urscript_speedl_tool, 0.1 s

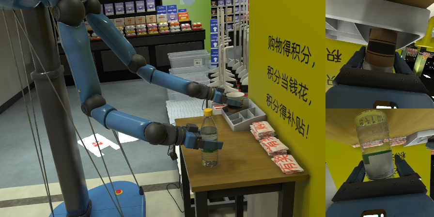R 142 501 978, 92 31 24, -26 0 97, 82. L 324 514 1409, 94 34 0, 0 0 100, 78. Camera 596, -3 35 94, 100 9 0

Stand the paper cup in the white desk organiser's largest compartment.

speedl(in_tool([-0.005, 0.000, 0.021, 0.00, 0.00, 0.00]), a=5) # right
rq_move(44) # right
speedl(in_tool([-0.005, 0.001, 0.000, 0.00, 0.00, 0.00]), a=5) # left
rq_move(1) # left
